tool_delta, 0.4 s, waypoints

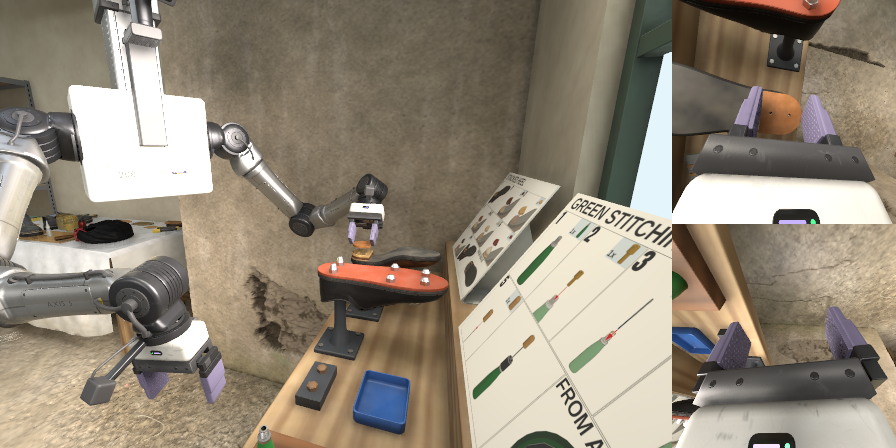R -237 355 405, 12 99 8, -98 10 19, 94. L 72 232 812, -22 72 -66, -95 0 31, 50. Base. Camera 456, 0 23 97, 100 0 0

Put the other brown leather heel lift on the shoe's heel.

R500500500 L493500507499499500490 B500500500
